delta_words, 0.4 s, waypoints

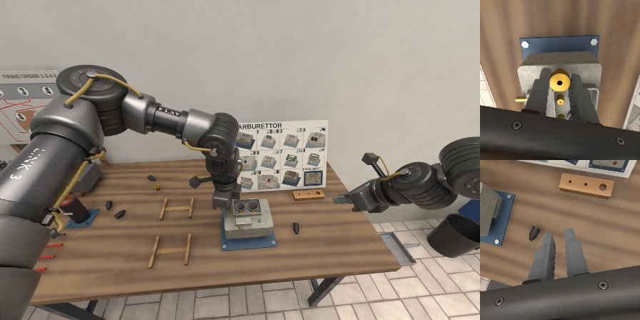R 304 439 351, -28 82 50, 87 0 49, 14. L -42 498 353, 0 100 0, 18 0 98, 24. Base. Camera 1475, 0 63 77, 100 0 0

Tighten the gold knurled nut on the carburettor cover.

R right 0 L near 1 cw 53 close 23 B500500500
